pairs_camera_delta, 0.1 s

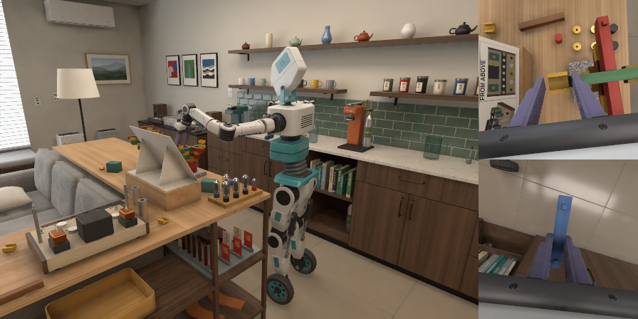R 259 -202 2528, 0 96 28, -81 -17 56, 19. L -364 -79 1840, -32 81 50, 62 -23 75, 46. Base. Camera 661, 0 -96 -28

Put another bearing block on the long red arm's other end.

R: position x=+0 y=+0 z=+0 grip=-11 | L: position x=+0 y=-3 z=-1 | base forward=+0 left=+0 turn_left=+0.0
